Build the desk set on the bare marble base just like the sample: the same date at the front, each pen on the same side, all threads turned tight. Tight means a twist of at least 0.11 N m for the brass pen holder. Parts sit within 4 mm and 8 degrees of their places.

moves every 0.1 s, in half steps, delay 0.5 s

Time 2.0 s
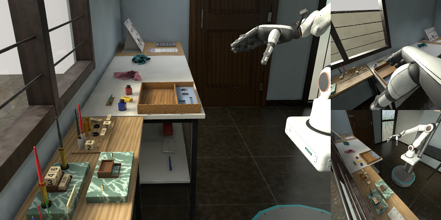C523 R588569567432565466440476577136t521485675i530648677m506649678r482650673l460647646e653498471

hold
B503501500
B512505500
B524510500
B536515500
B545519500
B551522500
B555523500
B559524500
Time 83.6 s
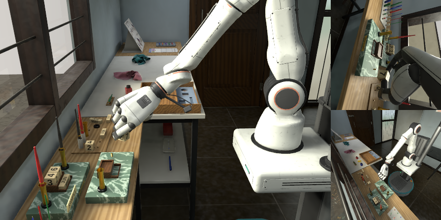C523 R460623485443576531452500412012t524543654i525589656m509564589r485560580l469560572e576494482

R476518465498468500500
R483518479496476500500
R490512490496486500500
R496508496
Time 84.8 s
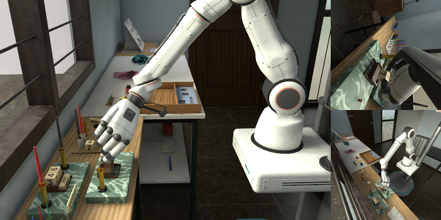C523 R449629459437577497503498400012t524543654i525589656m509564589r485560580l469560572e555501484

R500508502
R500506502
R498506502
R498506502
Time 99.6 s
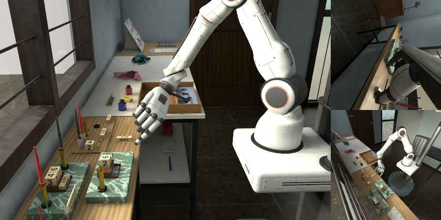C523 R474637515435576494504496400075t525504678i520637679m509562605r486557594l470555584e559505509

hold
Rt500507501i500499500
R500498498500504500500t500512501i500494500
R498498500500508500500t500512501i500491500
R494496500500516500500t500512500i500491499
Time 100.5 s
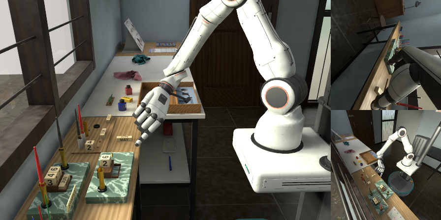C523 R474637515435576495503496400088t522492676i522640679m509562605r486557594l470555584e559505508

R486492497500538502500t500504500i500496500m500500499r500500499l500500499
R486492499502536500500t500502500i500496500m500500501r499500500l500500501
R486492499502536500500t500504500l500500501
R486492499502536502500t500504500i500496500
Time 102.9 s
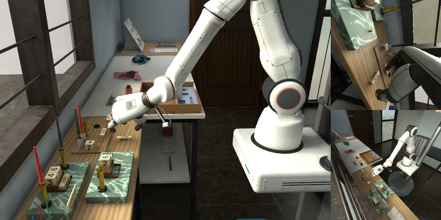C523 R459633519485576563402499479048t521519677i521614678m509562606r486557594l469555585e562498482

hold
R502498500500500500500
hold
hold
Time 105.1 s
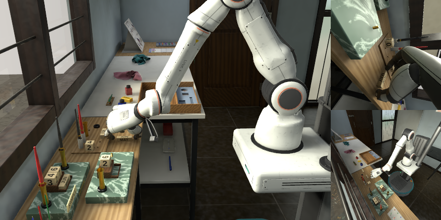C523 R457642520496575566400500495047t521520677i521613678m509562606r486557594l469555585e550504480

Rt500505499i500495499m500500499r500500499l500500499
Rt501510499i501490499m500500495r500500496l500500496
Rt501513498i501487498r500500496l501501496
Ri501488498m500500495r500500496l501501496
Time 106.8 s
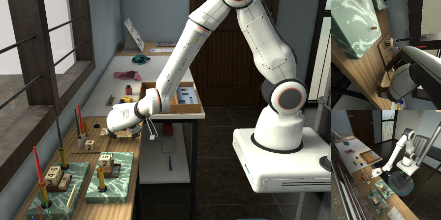C523 R457641519496575566400500494035t521527677i521605678m509562591r486558581l469559573e550504480

R510470452498466500500
R508474452498466500500
R508478452498466500500
R508480456498470500500
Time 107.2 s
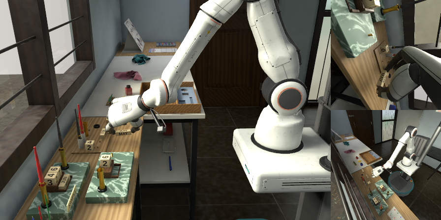C523 R457632515485575565403500478036t521527677i521605678m509564589r485560580l469560572e559499480

R508484458498472500500
R506486458496472500500
R508488460496474500500
R506488460498474500500
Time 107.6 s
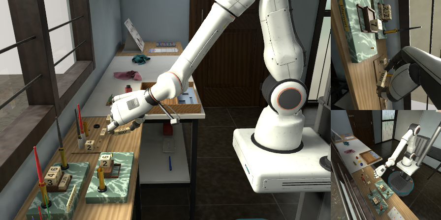C523 R458626504469575559411500454036t521527677i521605678m509564589r485560580l469560572e570495480

R506490458498472500500
R506490456498470500500
R506490452498468498500
R506492446498466498500
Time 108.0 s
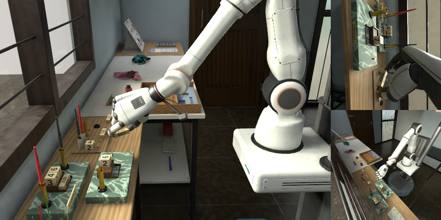C523 R459623494457575551423500436036t521527677i521605678m509564589r485560580l469560572e577494480

R506496446496464500500
R506500446496464500500
R506504448498464498500
R504508450498464498500
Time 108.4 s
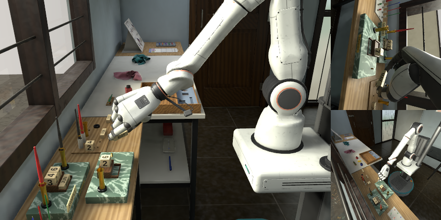C523 R460620485448575541438500421036t521527677i521605678m509564589r485560580l469560572e581493479

R504514452498462498500
R504520456498462500500
R506530462496464500500
R503538470498468498500
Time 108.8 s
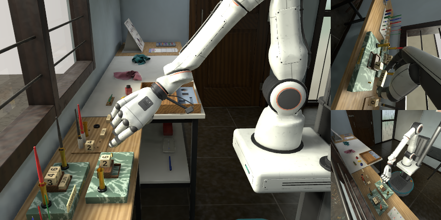C523 R461620472439575526461500408036t521527677i521605678m509564589r485560580l469560572e581493479

R501538480498476498500
R500532490498486500500
R502520498498494500500
R502510500
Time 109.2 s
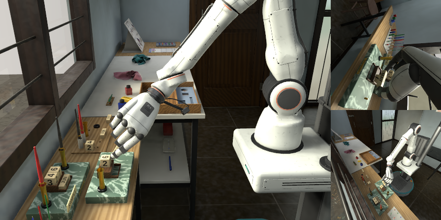C523 R461623461435575509487500401036t521527677i521605678m509564589r485560580l469560572e574494480

hold
hold
hold
R500502500
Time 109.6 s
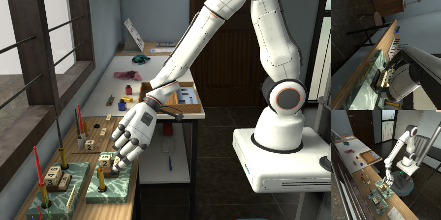C523 R462631457435576498502499400036t521527677i521605678m509564589r485560580l469560572e563498482

R498506500500500502500
R496508500
R496506500500500502500
R496506500
R498506500
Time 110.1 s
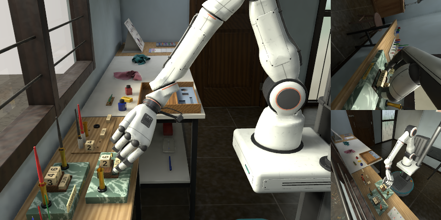C523 R462632457435576498502499400036t521527677i521605678m509564589r485560580l469560572e562498483

R498506502
R498504502
R500506500
hold
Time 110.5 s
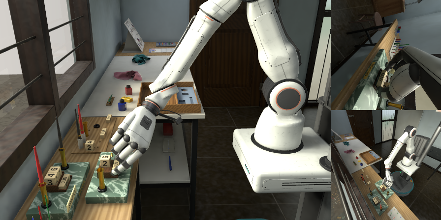C523 R460634457434575498503499400036t521527677i521605678m509564589r485560580l469560572e560499483

R502502500
R500498500
R500498500
hold
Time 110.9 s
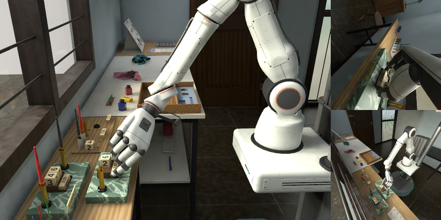C523 R460635457434575498503499400036t521527677i521605678m509564589r485560580l469560572e558500483

hold
hold
hold
Rt501508499i501492499
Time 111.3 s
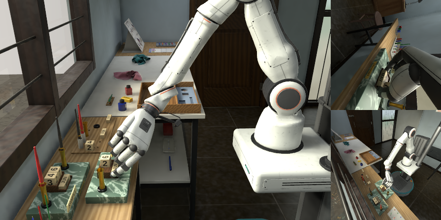C523 R460635457434575498502499400036t521527676i521605678m509564589r485560580l469560572e557500483

Rt500501500i500499500
R502498502t500499500i500501500
Rt500499500i500501500
R500498500t500498500i500502500
Rt500497500i500502500
Rt500494500i500506500m500499505r500499502l501498503
Rt500493500i500505500m500499508r501495505l500498505
Rt500497500m500500508r500498508l501497508
R502498502m500500508r500499506
R502494502m500499507r500499504l500501504
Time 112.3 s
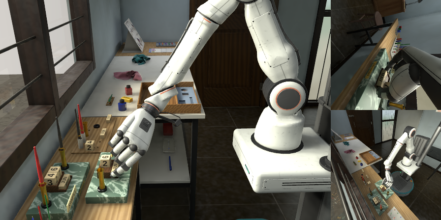C523 R460635457434575498502499400040t521525677i521608678m509564589r485560580l469560572e558500483

R504488502m500499506r500500503l500500502
R512480503r500500503l500500502
R522476503r500500503
R536478506r500500503l501500502
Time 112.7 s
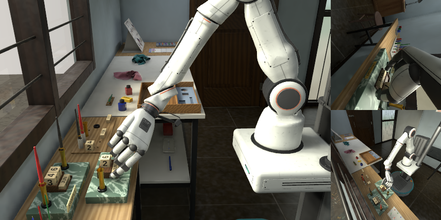C523 R460635456434575498503499400048t521519677i521613678m509563597r486557585l469557578e557500483

R542484506l501499501
R536490506l501499501
R524494505
R512498503l500500501
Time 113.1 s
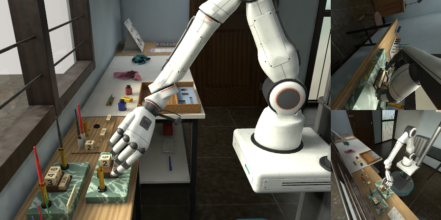C523 R461633457434575498502499400047t521519677i521613678m509562605r486557591l469557582e560499483

hold
hold
hold
hold
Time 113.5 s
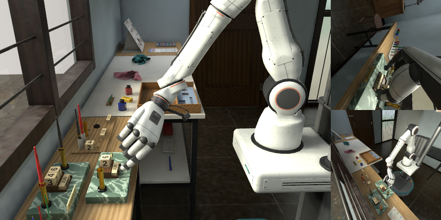C523 R468629458434575498503499400047t521519677i521613678m509562605r486557593l470556584e568496482

hold
Rt500497501i500505501
Rt500486502i500517502
Rt500474500i500525500
Rt501475499i501523498
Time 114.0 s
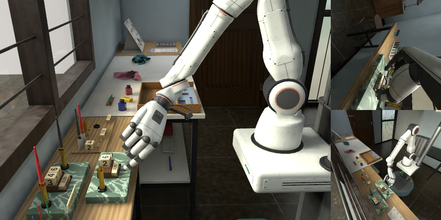C523 R470629458434575498502499400047t521519677i521613678m509562605r486557594l469556585e569496482

Rt501480497i501517497
hold
hold
hold
R500496506500500502500t500502501i500497501
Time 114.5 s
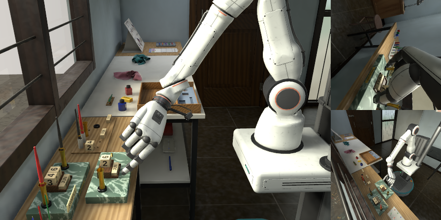C523 R470629458434575498502499400079t521499678i521636679m509562605r486557594l469556585e569496482

R497492512500502502500t500508501i500491501
R493486520498508504500t500512501i500488501
R487480529496514506500t500513501i500489500
R480472543494524508500i500490500
R476466551492530510500i500489499
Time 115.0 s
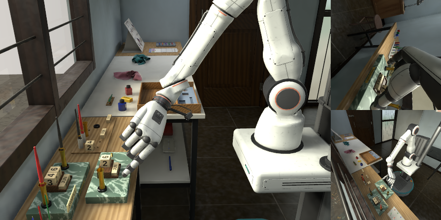C523 R470629458434575498503499400098t522484675i522646677m509562605r486557594l469556585e569496482

R476466551489532512500t499503498i499490499
R478470551489534514500t499509499i499489500
R476470551489534514500t500511500i500487493
R476468549489534512500t500512500i500487488
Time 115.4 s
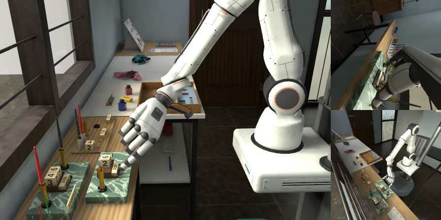C523 R468627462432573500497497400080t522497678i522633678m509562605r486557594l469556585e571495483

R476470549489534512500t500511500i502489481
R476470549489536514500t500510496i502490486
R476472547491536514500t500509491i502490492
R476472547491536512500t501510484i501497498
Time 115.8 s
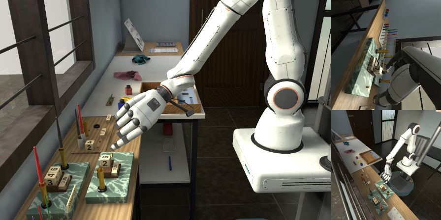C523 R462619474428568511474488404065t521505677i521619678m509562605r486557594l469556585e575494483

R476474547491534512500t502509482i501496500
R474474547491534512500t502511487i500497500
R474478547491536512500t501510494
R474478547491536512500t499499502i500498499l501500499
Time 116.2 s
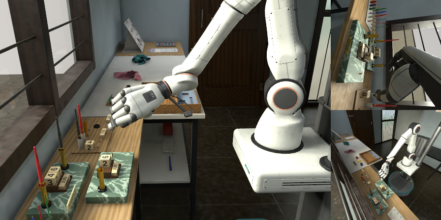C523 R456613485427564524452477415041t521520676i523601658m509562605r486557594l469556585e577494483

R474478545492536510500t500495500i500499500l501500500
R474480545492536508500t501501499
R474482543490536508500t500500499i500499500
R474484543490536508500t500504499i501496499m500500498r500501498l500500498
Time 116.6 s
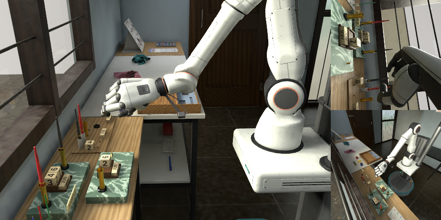C523 R450607497430561538434467432024t523533656i524594657m509562605r486557594l469556585e577494482

R474486541490536508500t500505500i500499500m500500501r500501500l500499500
R474488541490536506500t500505499i500498499m500500501l500499500
R476490537488536505500t501502500i500502500r500500501l500500501
R476492537486536505500t501501500i500501500
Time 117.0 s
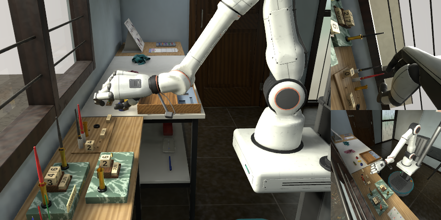C523 R445603508438560551421458455023t524534655i524593656m509562605r486557594l470556585e574494482

R478494535486534505500
R478496535484534503500
R479500533484532503500
R479502531482532503500
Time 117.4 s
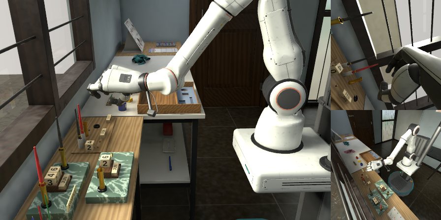C523 R440600518451562561415451481016t524539654i525592656m509562605r486557593l470555584e569496481

R481504531482532503500
R481504531482532503500
R483508531480530505500
R483510529478528505500
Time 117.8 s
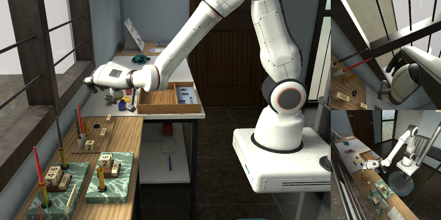C523 R436600526465569563415448510016t525540654i525593656m509562605r486557593l470555585e562498480

R483514529478528503500
R485516529478528503500
R487520527476528503500
R489522528474526505500
